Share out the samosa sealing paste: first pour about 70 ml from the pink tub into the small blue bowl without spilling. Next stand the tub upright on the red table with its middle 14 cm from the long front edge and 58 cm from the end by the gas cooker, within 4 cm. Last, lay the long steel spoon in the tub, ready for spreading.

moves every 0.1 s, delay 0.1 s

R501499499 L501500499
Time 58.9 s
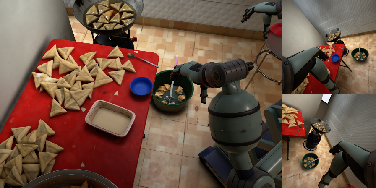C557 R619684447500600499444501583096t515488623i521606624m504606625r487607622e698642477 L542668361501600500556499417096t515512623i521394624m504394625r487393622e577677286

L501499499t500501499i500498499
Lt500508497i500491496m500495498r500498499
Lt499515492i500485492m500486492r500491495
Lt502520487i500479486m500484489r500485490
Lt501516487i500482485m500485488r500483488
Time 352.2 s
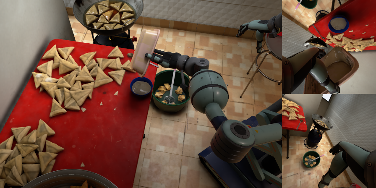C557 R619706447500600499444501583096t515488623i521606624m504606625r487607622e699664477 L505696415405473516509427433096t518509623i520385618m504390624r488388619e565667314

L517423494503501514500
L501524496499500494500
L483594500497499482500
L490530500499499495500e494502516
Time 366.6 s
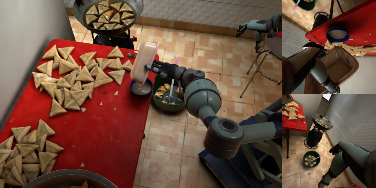C557 R619706447500600499444501583096t515488623i521606624m504606625r487607622e699664477 L506707416407468517513428432096t518509623i520385618m504390624r488388619e563670317

hold
hold
L505498497501500507500
L510490497502500514500
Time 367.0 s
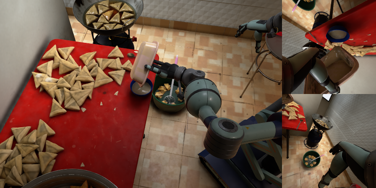C557 R619706447500600499444501583096t515488623i521606624m504606625r487607622e699664477 L506707416407468517513428432096t518509623i520385618m504390624r488388619e563670317

L515446497503500520500
L517396496503500524500
L512419495502499517500
L499518497500499497500
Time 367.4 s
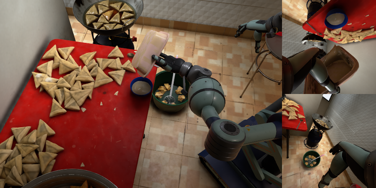C557 R619706447500600499444501583096t515488623i521606624m504606625r487607622e699664477 L511685416419444515531436430096t518509623i520385618m504390624r488388619e564669314

L487593500497500482500
L493539499499500493500e493504517
L508433497502500513500
L513419495503500515500
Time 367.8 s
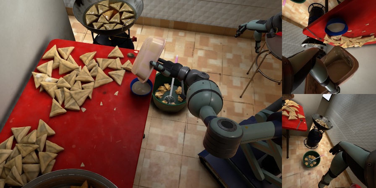C557 R618706448501600499444501583096t515488623i521606624m504606625r487607622e699664477 L509698416414451516526433431096t518509623i520385618m504390624r488388619e563671316

L502513496499500497500
L487593500497500482500
L491540500498500493500
L508434497502500513500e505485498
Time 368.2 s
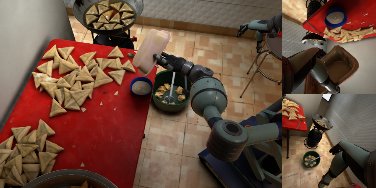C557 R619706447500600499444501583096t515488623i521606624m504606625r487607622e699663477 L510696415415450515526433430096t518509623i520385618m504390624r488388619e563670316

L515418494503500515500e506484496
L503514495500500496500e496498515
L486592500497500482500e489506531
L491540501498500493500e494499520
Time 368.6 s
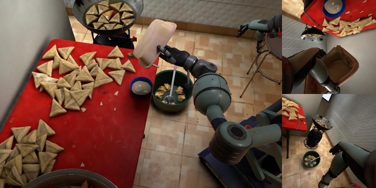C557 R620705447500600500444500583096t515488623i521606624m504606625r487607622e699663477 L513683415419443515531437429096t518509623i520385618m504390624r488388619e564669314

L508434498501500513500e504486499
L514417494503500515500
L502514495500499496500
L487594500497500482500
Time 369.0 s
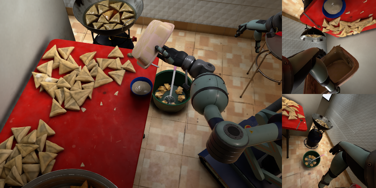C557 R619706447500600499444501583096t515488623i521606624m504606625r487607622e698663477 L513677415422440515534439429096t518509623i520385618m504390624r488388619e564668312

L492540501498500493500
L508433497501500513500
L514417494503500515500
L502514495500500497500e496499515
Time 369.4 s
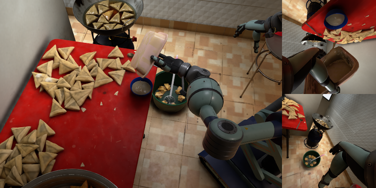C557 R618707448501600499444501583096t515488623i521606624m504606625r487607622e698663477 L511686416418444515531436430096t518509623i520385618m504390624r488388619e564669314

L486594500497500482500e488511531
L491541500498499493500
L509433498502500513500
L515418495503500515500
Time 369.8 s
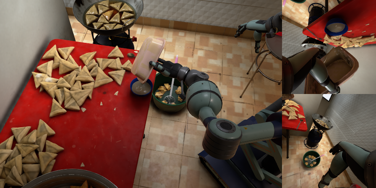C557 R618706448501600499444501583096t515488623i521606624m504606625r487607622e699663477 L509698416414451516526433431096t518509623i520385618m504390624r488388619e562671316

L502513495500500496500
L486593500497500482500
L491541500498500493500
L509434497501500513500e505487498
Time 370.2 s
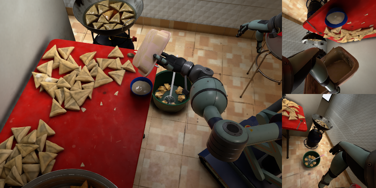C557 R619706447500600499444501583096t515488623i521606624m504606625r487607622e699663477 L510696415415450515526433430096t518509623i520385618m504390624r488388619e563670316

L515417494503500515500
L502513495500500497500
L486593501497500482500
L491540501498499493500
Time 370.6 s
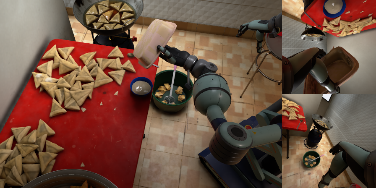C557 R620705447500600500444500583096t515488623i521606624m504606625r487607622e699664477 L513682415419443515531437429096t518509623i520385618m504390624r488388619e564669314

L509433497502500513500
L515417494503500515500e505485495
L502511495500500497500
L485594500497500482500
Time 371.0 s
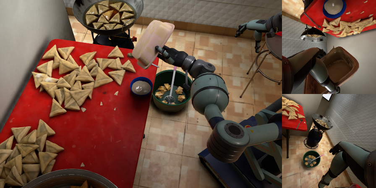C557 R620705447500600499444501583096t515488623i521606624m504606625r487607622e699663477 L513677415422440514534439429096t518509623i520385618m504390624r488388619e565668313

L490549501498500491500
L508445498501500511500
L516407494503500517500
L505492494500499501500
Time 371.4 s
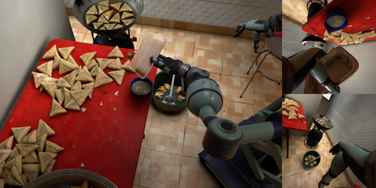C557 R618707448501600499444501583096t515488623i521606624m504606625r487607622e698664477 L510688416418445515530435430096t518509623i520385618m504390624r488388619e564669314

L487586500497499483500e489508530
L488566501497500488500e491507524
L504463498501500508500
L516402494503500518500
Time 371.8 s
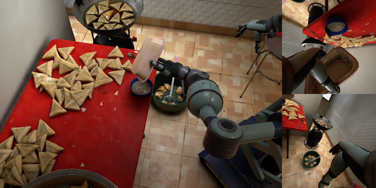C557 R618707448501600499444501583096t515488623i521606624m504606625r487607622e699664477 L509700416414452516525432431096t518509623i520385618m504390624r488388619e562671317

L508471494501500504500
L490573499498500486500
L486581501497500485500
L501485499500500503500
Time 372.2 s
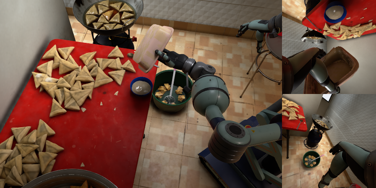C557 R620705447500600499444500583096t515488623i521606624m504606625r487607622e698663477 L511691415416448515528435430096t518509623i520385618m504390624r488388619e563669315

L515403495503500518500e507483494
L511451494502500509500
L493556498498500489500
L484592501497500483500
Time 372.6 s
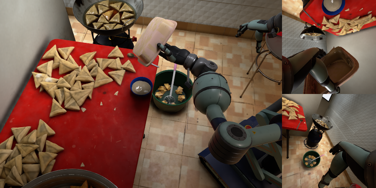C557 R620705447500600499444500583096t515488623i521606624m504606625r487607622e698663477 L514677415421440514534439429096t517509623i520385618m504390624r488388619e564668313

L497507499500500500500
L514412496503500517500
L513433494502500512500
L497535497499499492500
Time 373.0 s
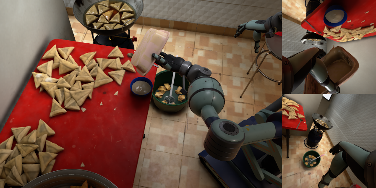C557 R619706448501600499444501583096t515488623i521606624m504606625r487607622e698663477 L512682416420442515532437429096t518509623i520385618m504390624r488388619e564668314

L484597501496500481500e488511531
L494528500498500495500
L511427496502500514500
L515418494503500515500
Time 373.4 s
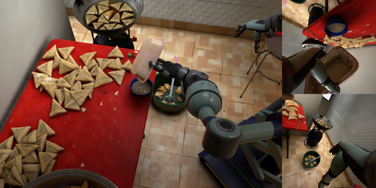C557 R618707448501600499444501583096t515488623i521606624m504606625r487607622e698664477 L509698416414451516526432431096t518509623i520385618m504390624r488388619e563671316

L501513496500500497500
L485598501497500481500
L485591501497500483500
L496538499
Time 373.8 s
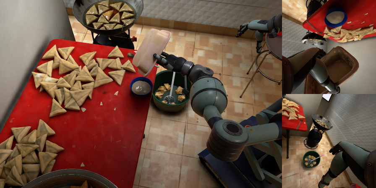C557 R619706447500600499444501583096t515488623i521606624m504606625r487607622e698663477 L510696415414451516526433430096t518509623i520385618m504390624r488388619e563670317

L503501497500500499500
hold
hold
hold
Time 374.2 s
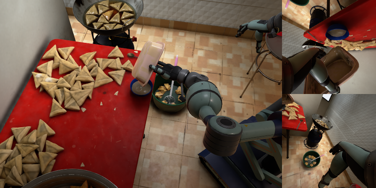C557 R619705447500600499444501583096t515488623i521606624m504606625r487607622e699663477 L509706415412456516522431431096t518509623i520385618m504390624r488388619e562671319

hold
hold
hold
hold
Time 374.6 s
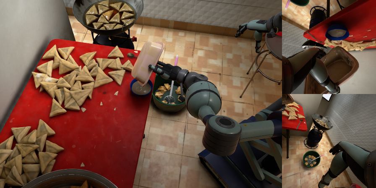C557 R619706447500600499444501583096t515488623i521606624m504606625r487607622e698663477 L509706416412456516522431431096t518509623i520385618m504390624r488388619e562671319

L500499498
hold
hold
hold
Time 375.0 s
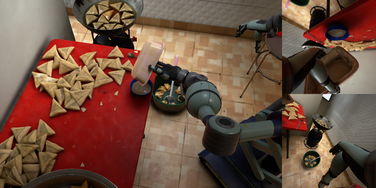C557 R619706447500600499444501583096t515488623i521606624m504606625r487607622e698663477 L509707416411456516522431431096t518509623i520385618m504390624r488388619e562671319

hold
hold
hold
hold
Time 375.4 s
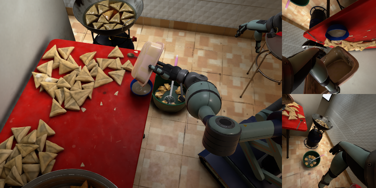C557 R619706447500600499444501583096t515488623i521606624m504606625r487607622e698663477 L509707416411456516522431431096t518509623i520385618m504390624r488388619e562671319

hold
hold
hold
hold
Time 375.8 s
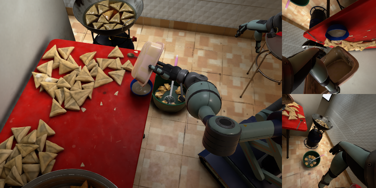C557 R619706447500600499444501583096t515488623i521606624m504606625r487607622e698663477 L509707416411456516522431431096t518509623i520385618m504390624r488388619e562671319

L499497498500500498500
L497496498500500496500
L494495499499500492500
L491494499498499488500
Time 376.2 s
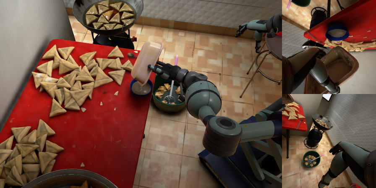C557 R619706447500600499444501583096t515488623i521606624m504606625r487607622e698663477 L508706416410459516519430431096t518509623i520385618m504390624r488388619e562671318

L488492499497499485500
L486492499497499482500
L485493500498499481500e503479515
L485494500498498481500
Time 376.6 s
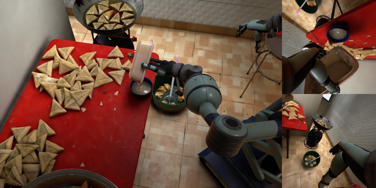C557 R619706447500600499444501583096t515488623i521606624m504606625r487607622e698663477 L503705416403480517504425434096t518509623i520385618m504390624r488388619e564665317

L485496500498497481500
L486495500498497481500
L486497499499496481500
L486498498499495482500
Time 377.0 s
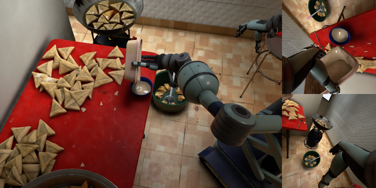C557 R619706447500600499444501583096t515488623i521606624m504606625r487607622e698663477 L496705417401508514485424436096t518509623i520385618m504390624r488388619e567655322

L486499497499494482500
L487499497500494482500
L489500496501493483500
L491500493501491484500
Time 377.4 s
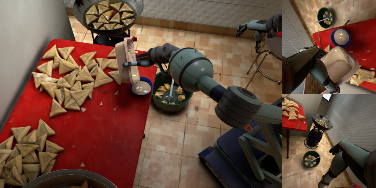C557 R619706447500600499444501583096t515488623i521606624m504606625r487607622e699663477 L490705416406533506471430435096t518509623i520385618m504390624r488388619e568649330

L494499490502488485500
L495499489503486486500
L496498487503486487500
L496499486502485488500
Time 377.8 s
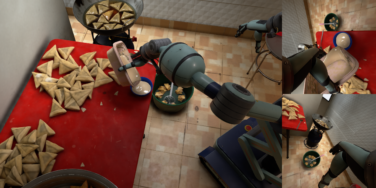C557 R619706447500600499444501583096t515488623i521606624m504606625r487607622e699663477 L486706413416553493467439428096t518509623i520385618m504390624r488388619e566651334

L496498486503485488500
L496498486503485489500
L495499484504484489500
L495501484505484490500
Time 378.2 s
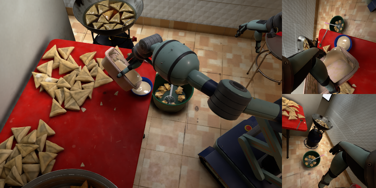C557 R619706447500600499444501583096t515488623i521606624m504606625r487607622e699663477 L484707407430568479474447419096t518509623i520385618m504390624r488388619e565652338

L495502483506484491500
L495502482506483492500
L495502482506483492500
L495502482507484492500
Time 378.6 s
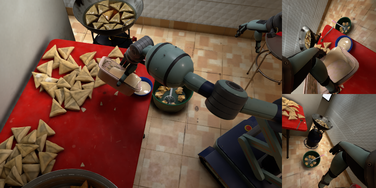C557 R619706447500600499444501583096t515488623i521606624m504606625r487607622e699663477 L482708401446579470488457410096t518509623i520385618m504390624r488388619e564655339

L494502482507484493500
L495503481507483493500
L495503481507483493500
L495503480507483493500
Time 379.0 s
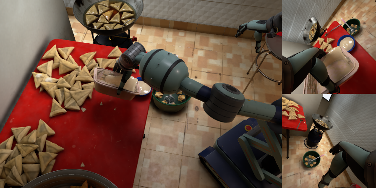C557 R619706447500600499444501583096t515488623i521606624m504606625r487607622e699663477 L479710394464587467506467406096t518509623i520385618m504390624r488388619e563658338

L496503480508483495500
L496504479508483496500
L496503478508483497500
L496503477509483498500
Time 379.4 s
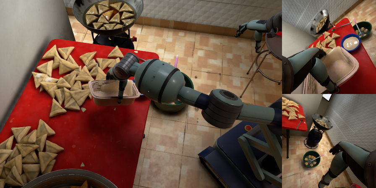C557 R619706447500600499444501583096t515488623i521606624m504606625r487607622e699663477 L477713386479593470527476407096t518509623i520385618m504390624r488388619e562661334

L496504477509483498500
L496504477509483498500
L496504477508483498500
L496505477508483498500
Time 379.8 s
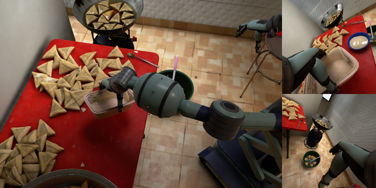C557 R619706447500600499444501583096t515488623i521606624m504606625r487607622e699663477 L474715378489597479549487414096t518509623i520385618m504390624r488388619e562663326

L497505476508482499500
L497506475508482499500e502503492
L498506474508482500500e502501491
L498507474507482502500
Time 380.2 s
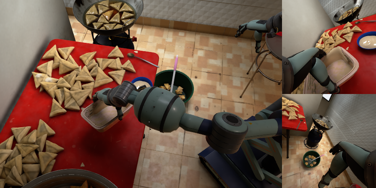C557 R619706447500600499444501583096t515488623i521606624m504606625r487607622e699663477 L472718369496599489570495428096t518509623i520385618m504390624r488388619e564665318

L498508473506482502500
L499509473506482502500
L499509473506482502500
L499509473506483502500e503497496
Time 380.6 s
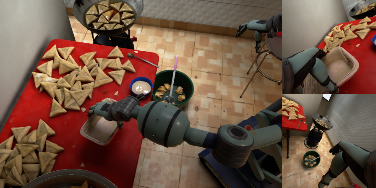C557 R619706447500600499444501583096t515488623i521606624m504606625r487607622e698663477 L470723359496600497586502449096t518510623i520385618m504390624r488388619e567667308

L499510474505485502500e500497500
L499512477504488502500e499499502
L499516480502493501500
L499517481501497500500
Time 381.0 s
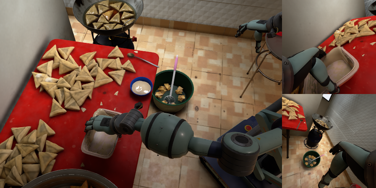C557 R619706447500600499444501583096t515488623i521606624m504606625r487607622e699664477 L468728350493600504595508470096t518509623i520385618m504390624r488388619e569666304

L500516483500499500500
L501513486
L502509490
L503505493
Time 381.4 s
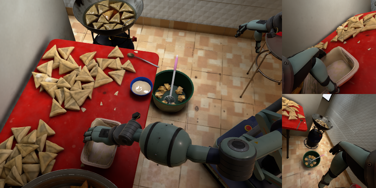C557 R619706447500600499444501583096t515488623i521606624m504606625r487607622e699664477 L466735344493600504596508472096t518510623i520385618m504390624r488388619e568671302

hold
hold
hold
hold
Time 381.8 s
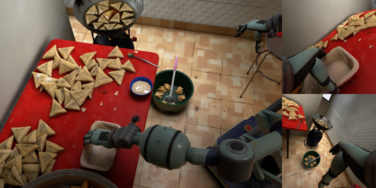C557 R619706447500600499444501583096t515488623i521606624m504606625r487607622e699664477 L465737342493600504596508472096t518510623i520385618m504390624r488388619e568673302

hold
hold
L507497497
L507496497
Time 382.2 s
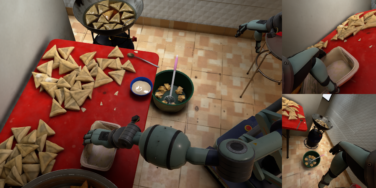C557 R619706447500600499444501583096t515488623i521606624m504606625r487607622e699664477 L465737342493600504596508472096t518510623i520385618m504390624r488388619e568673302

hold
hold
hold
hold
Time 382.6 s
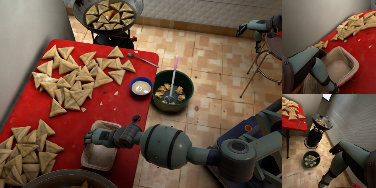C557 R619706447500600499444501583096t515488623i521606624m504606625r487607622e699664477 L466737342493600504596508472096t518510623i520385618m504390624r488388619e569672301

hold
hold
hold
hold
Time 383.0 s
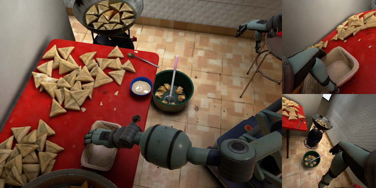C557 R619706447500600499444501583096t515488623i521606624m504606625r487607622e699664477 L466737342493600504596508472096t518510623i520385618m504390624r488388619e569672301

hold
hold
hold
hold
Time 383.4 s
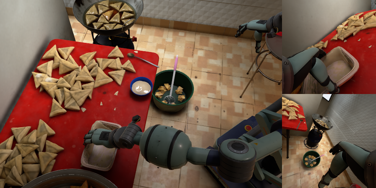C557 R619706447500600499444501583096t515488623i521606624m504606625r487607622e699664477 L466737342493600504596508472096t518510623i520385618m504390624r488388619e569672301

hold
L505499498
L505501498499500500500
L504503498
